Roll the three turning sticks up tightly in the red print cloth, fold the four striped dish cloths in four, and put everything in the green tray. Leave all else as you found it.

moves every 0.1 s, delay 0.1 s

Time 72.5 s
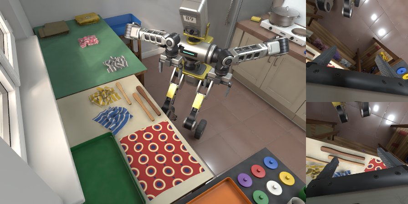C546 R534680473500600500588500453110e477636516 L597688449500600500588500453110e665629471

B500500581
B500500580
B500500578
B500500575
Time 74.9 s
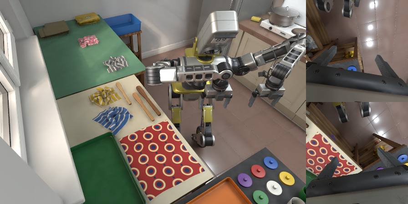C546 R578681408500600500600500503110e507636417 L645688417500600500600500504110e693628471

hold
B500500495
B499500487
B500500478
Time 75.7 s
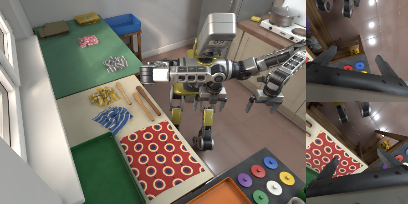C546 R567680407500600500600500490110e498636424 L635688408500600500600500491110e689628454

B501500439
B500500433
B500500427
B500500423
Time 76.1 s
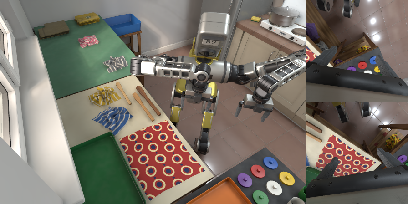C546 R551680411500600500596500471110e486637442 L617688398500600500596500471110e680628433

B500500420
B500500418
R499500501 B500500417
L499500500 B500500417
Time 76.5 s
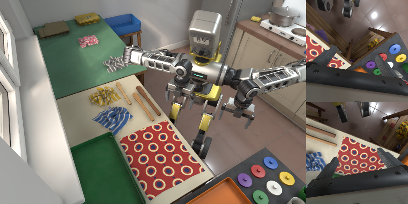C546 R532680420500600500586500449110e477637466 L593688392500600500586500449110e663628410

B500500419
L500500500 B500500421
B500500423
B500500427
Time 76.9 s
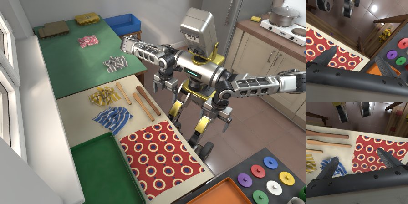C546 R516680434500600500571500430110e473637491 L569688391500600500572500430110e641628393

B500500432
R501500499 B500500438
B500500445
B500500453
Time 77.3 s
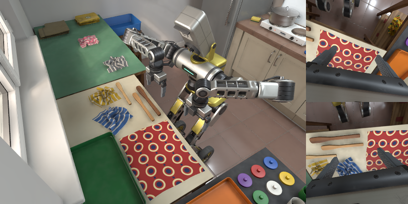C546 R507680446500600500557500418110e475637510 L550688395500600500557500418110e621628383

L501500500 B500500460
B500500469
B500500478
B500500487
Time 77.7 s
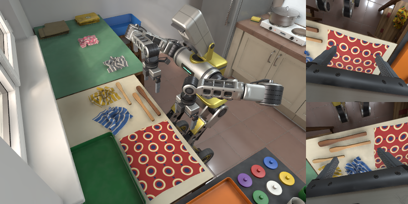C546 R503680454500600500549500413110e477637520 L541688398500600500549500413110e611628379

L501500499
hold
R501500499
hold
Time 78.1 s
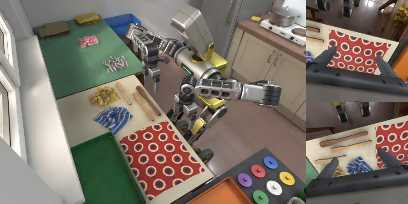C546 R502681454500600500548500412110e478637521 L541688398500600500548500412110e610628379

hold
hold
R500497500 L500497500
R500491500e500491500 L500491500e500491500
R500484500e500483500 L500484500e500483500
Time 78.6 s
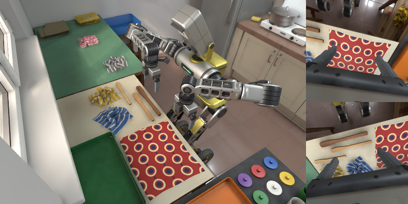C546 R502679454500600500548500412110e478635521 L541686398500600500548500412110e610627379

R500478500e500478500 L500478500e500478500
R500474500e501477500 L500474500e500477501
R500475500e501477500 L500475500e500478501
R500479500e500479500 L500479500e500479500
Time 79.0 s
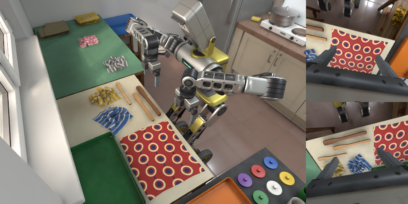C546 R502668454500600500548500412110e478625521 L541675398500600500548500412110e610618379

R500480500e500480500 L500480500e500479500
R500479500e500480500 L500479500e500479500
R500479500e500480500 L500479500e500480500
R500481500e500480500 L500481500e500480499
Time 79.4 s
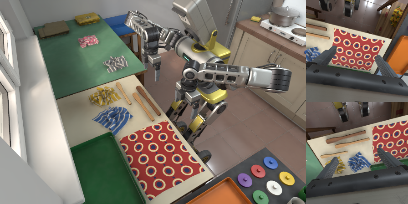C546 R502659454500600500548500412110e478617521 L541666398500600500548500412110e610609379

R500482500e499480500 L500482500e500480499
R500485500e499481500 L500485500e499480499
R500490500e499487500 L500491500e499486499
R500497500
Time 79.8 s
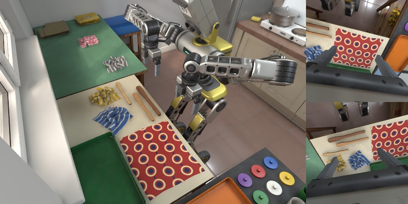C546 R503653454500600500548500412110e478609521 L541660398500600500548500412110e610601379

hold
hold
hold
R500499500
hold
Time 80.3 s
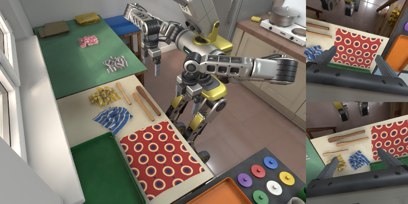C546 R502653454500600500548500412110e478609521 L541660398500600500548500412110e610601379

L499500502501499501500
L497501506504498502500
L495501510507496503500
L493502513510494504500e503503498
L491501517513492506500e505504498
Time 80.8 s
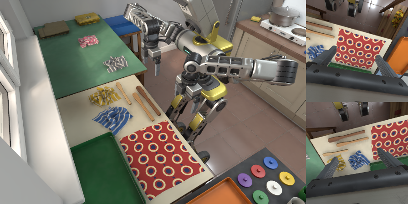C546 R502653454500600500548500412110e478609521 L539661401497600507552508415110e610602378

L489500521515490507500e506507497
L486498524518487507500e506509496
L483494525522485508500e507510496
L480490526525483508500e508511495
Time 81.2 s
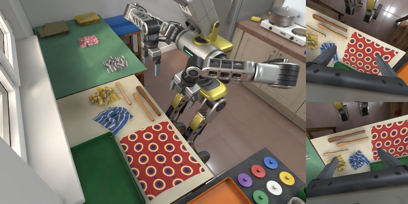C546 R502653454500600500548500412110e478609521 L534660411484594529563532429110e613605377

L478485525527480508500e508513494
L475480522530477507500e508514494
L472474518533475507500e509515494
L470469511535473506500e509517494
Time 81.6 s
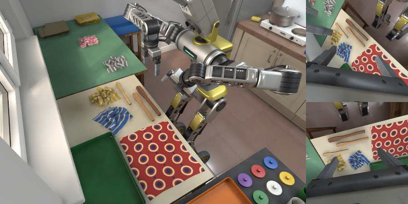C546 R502653454500600500548500412110e478609521 L524653421461573556574561471110e616611374

L469466502538471504500e509519494
L469465492541470502500e509520494
L470466480543468500500e509520495
L471470468545467498500e509521495
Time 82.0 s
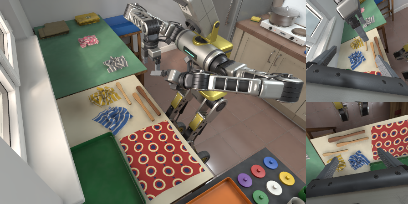C546 R502653454500600500548500412110e478609521 L511639420431535564568560541110e620618372

L474478457547466496500e508523495
L478489447549466494500e508525495
L484502441550466492500
L490517437551465489500
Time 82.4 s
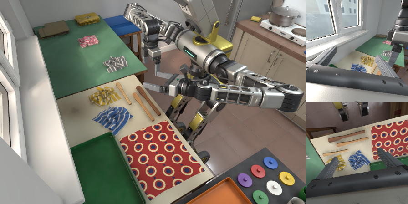C546 R502653454500600500548500412110e478609521 L500631401407505535535505593110e623629370

L498533439551466487500
L506548445551467484500e506527498
L513561454550467482500e504528498
L521571465549468480500e502526499
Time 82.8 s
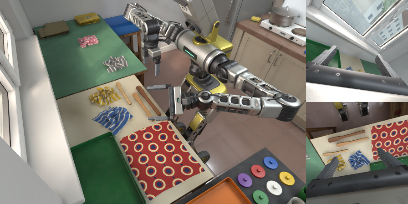C546 R502653454500600500548500412110e478609521 L500647377402516492483434574110e625640369

L527571472550466481500e503521500
L531561475549464485500e501520501
L531549477545462489500e500518501
L531539480540462491500e499514501
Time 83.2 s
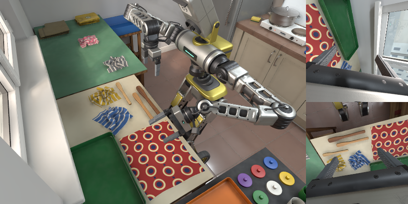C546 R502653454500600500548500412110e478609521 L511675365420554472445416495110e626649370

L531536485536462492500
L532533491533463493500
L532530496530464492500e500514501
L531528501527465492500e498515501
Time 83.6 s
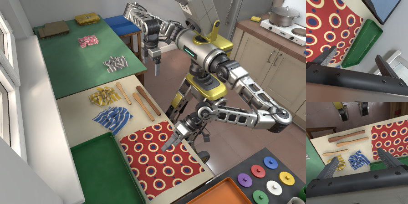C546 R502653454500600500548500412110e477609521 L524690359445578470459444428110e626655370

L529524504524467491500e497512500
L529521507521469491500e497510501
L527518509518471491500e498510501
L525516510516473491500e497510501
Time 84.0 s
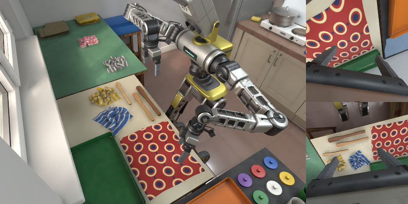C546 R502653454500600500548500412110e478609521 L536700361469593479496477403110e625661371

L523512510514476491500e497509501
L520509510512479491500e497508501
L518507510510481491500e498508501
L516506509508484492500e497507501
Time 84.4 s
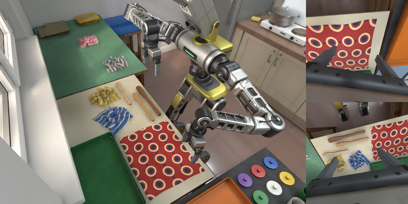C546 R503653454500600500548500412110e478609521 L546705365487599491528494404110e624664371

L513505508507487493500e498504500
L510503506505490494500e498504500
L508502505504492495500e499503500
L506502503503494497500e500503501
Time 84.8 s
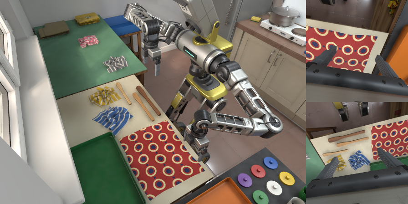C546 R502653454500600500548500412110e478609521 L551707369498600498545499410110e623666371

L503501502
L501500501
hold
hold
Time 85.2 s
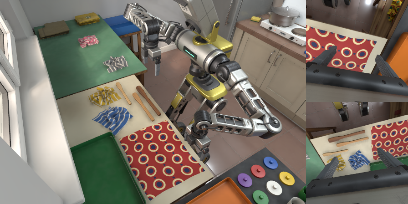C546 R502653454500600500548500412110e478609521 L552707369500600500548500412110e623666371

hold
R501501499500501499500
R504502497499502498500
R507503494498504496500
R511505490497507494500
R515506487497509492500e500502495
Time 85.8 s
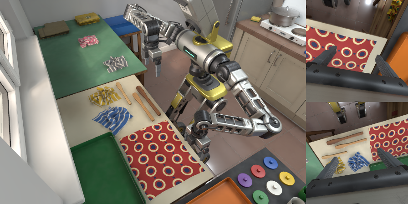C546 R505654452506600497542495409110e477610520 L552707369500600500548500412110e623666371

R519507484497512489500e501502494
R522507481496515487500e500504493
R525507478496517484500e499506492
R528506475497520482500e499506491
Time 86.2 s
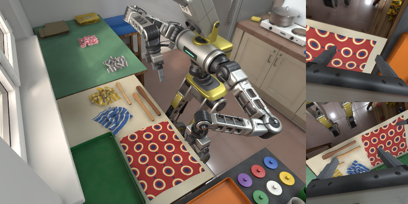C546 R514657443523597489520484403110e477612517 L552707369500600500548500412110e623666371

R530505473499523480500e499508490
R531503471500525477500e499509489
R535500470502527473500e499511489
R540496472507529468500e499512488
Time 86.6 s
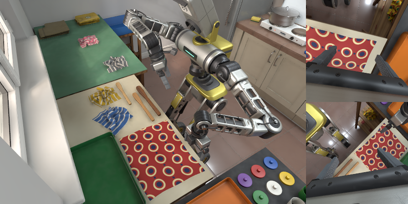C546 R528659431547585476479485404110e477615512 L552707369500600500548500412110e623666371

R543491474512530463500e498516487
R542486473517532459500e498517487
R537483470521533457500e499518486
R529482467526533455500e500518486
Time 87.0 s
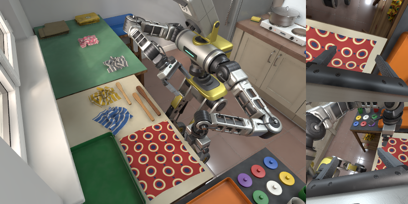C546 R545654419575555463441531426110e477622506 L552707369500600500548500412110e623666371

R521483464530534453500
R512486460534534452500
R504492459537533450500
R496500458539533449500
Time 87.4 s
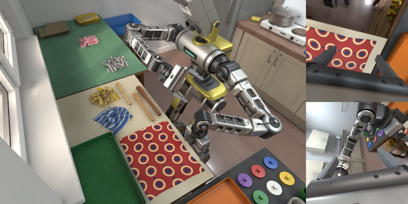C546 R551648402579522442463592485110e477630499 L552707369500600500548500412110e623666371

R489510459542533449500
R485522462543533449500
R482535466544533449500
R481546473545533449500
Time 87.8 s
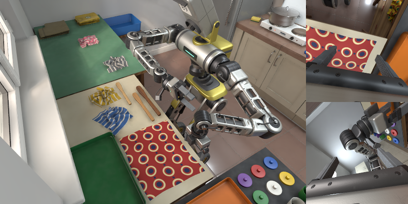C546 R545657386556514418543580543110e479639494 L552707369500600500548500412110e623666371

R483556482545533451500e507522487
R487547488539532459500e509514487
R492524492531529472500e511501486 Le500501500
R497509497526526481500
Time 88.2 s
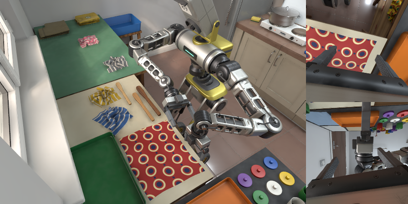C546 R539674380530537412593511536110e483645488 L552707369500600500548500412110e623666371

R503506505526523486500
R507509513527520488500e513487487
R504514520527518488500e511493489
R483526523528520485500e499503501
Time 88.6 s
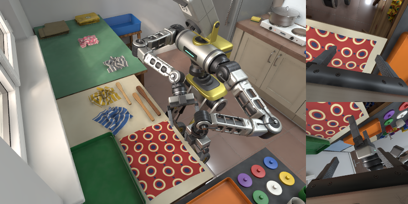C546 R541679385514565425598483504110e488641482 L552707369500600500548500412110e623667371

R466535525528523483500
R467541526528526484500 L500501500
R479539527528528488500
R488534527527527492500e507510493
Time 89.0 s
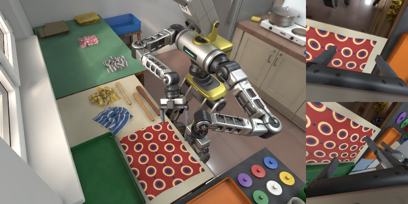C546 R529694396508588453585469458110e487645483 L552707369500600500548500412110e623666372

R493527526524524495500e509510491
R496520524521521497500e509510492
R498515522518518499500e509508492
R500512519515515500500
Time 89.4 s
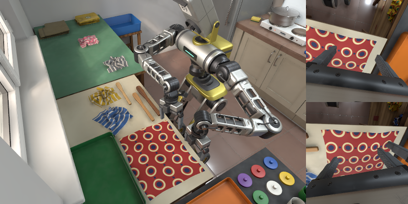C546 R527704407503598481564483425110e491649480 L552707369500600500548500412110e623666372

R500510517513513501500
R500506514511511501500
R500504511508508501500
R501503508506505500500e503505498
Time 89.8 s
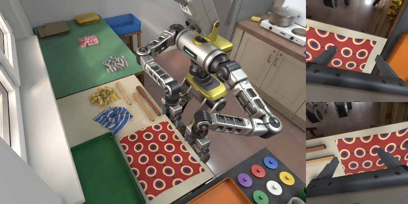C546 R528707413500600497551497414110e493650478 L552707369500600500548500412110e623666372

R500502505503503500500
R499500502501502500500
hold
R500500500
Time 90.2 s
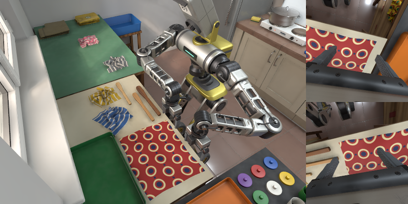C546 R528707414500600500548500412110e493651478 L552707369500600500548500412110e623666371

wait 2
R499505499 L499505500e500496499
R499511499 L499511499e501492498
R498520498 L498520499500500499500e500498499
R498528497500500501500 L498527499
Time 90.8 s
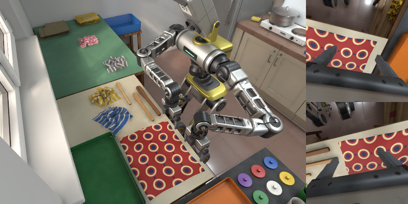C546 R527710414500600500548500412110e494653478 L552710369500600500548500412110e623665371

R497532497 L497531498
R497532497500499500500 L497532498
R497526498 L497526498
R498518499 L498519499
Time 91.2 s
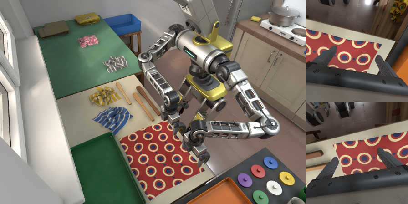C546 R526724413500600500549500413110e496660477 L551723368501600500548500412110e622671373

R499510499 L499510499
L500504500
R500500500
hold
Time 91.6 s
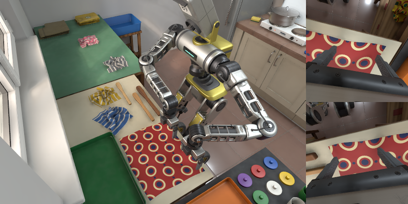C546 R526727412500600500549500413110e496662477 L550727368501600500548500412110e622672373

hold
hold
R500502500 L500502500
R500505500 L500504500
R500507500 L500507500
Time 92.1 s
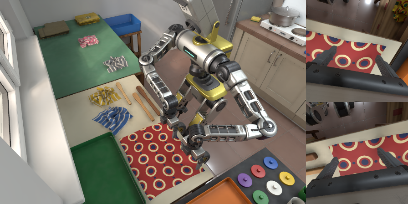C546 R526728412500600500549500413110e496662477 L550728368500600500548500412110e622673373

R500508500 L500508500
R500508500 L500508500
R500506500 L500506500
R500503500 L500503500
